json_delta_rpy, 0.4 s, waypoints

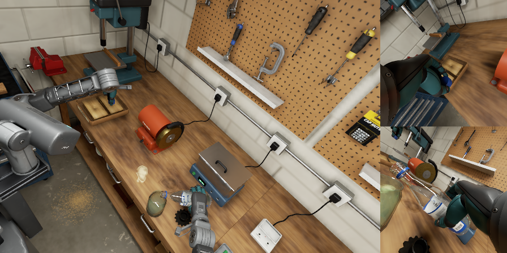R 576 -286 118, 44 34 -83, 72 42 55, 56, tips 15 11 124, 21 81 125, 4 83 125, -12 83 122. L 644 296 244, -2 -1 -100, -62 -79 2, 22, tips 15 -29 124, 25 -67 126, 6 -65 125, -11 -43 56. Base. Camera 82 -360 1002, 67 26 -70, 56 -79 24

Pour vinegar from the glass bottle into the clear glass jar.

{"right": {"position": {"x": 4.9, "y": -6.8, "z": 10.4}, "rotation": {"roll": -4.1, "pitch": -3.2, "yaw": -1.1}, "grip": 0.44, "thumb": {"thumb_x": 1.5, "thumb_y": 47.3, "thumb_z": -15.7}, "index": {"index_x": -0.6, "index_y": -24.6, "index_z": -4.9}, "middle": {"middle_x": 0.6, "middle_y": -13.0, "middle_z": -2.2}, "ring": {"ring_x": 0.2, "ring_y": -6.7, "ring_z": -0.7}}, "left": {"position": {"x": 0.4, "y": -0.2, "z": 0.3}, "grip": 0.08, "thumb": {"thumb_x": 3.9, "thumb_y": -30.2, "thumb_z": -12.0}, "index": {"index_x": -3.5, "index_y": 20.8, "index_z": -6.9}, "middle": {"middle_x": -0.3, "middle_y": 12.9, "middle_z": -5.8}, "ring": {"ring_x": 0.0, "ring_y": 0.0, "ring_z": -0.1}}}
